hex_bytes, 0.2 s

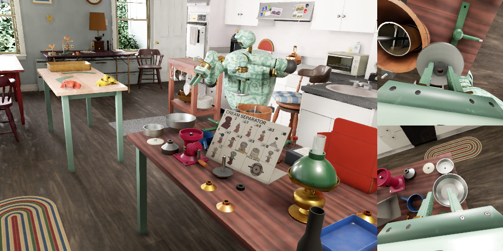R 42 395 1965, -55 77 -32, -49 1 87, 34. L 355 435 2012, 0 100 0, -50 0 87, 32. Base. Camera 709, 1 32 95, 100 -4 0

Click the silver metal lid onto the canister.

800800800800800800B0D8325B18268167F5881CBF800800800
